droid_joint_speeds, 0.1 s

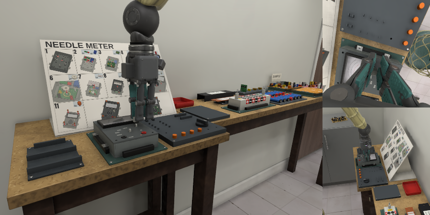R joints 148 1 9 118 -12 -30 124, 642 -158 64, 0 0 -100, -95 30 0, 14. Torso joints 537. Camera 268 216 219, 61 -75 -26, -77 -64 2

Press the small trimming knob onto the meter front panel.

[-0.02, -0.08, -0.01, 0.01, 0.00, 0.03, 0.03, 1.00, 0.000]
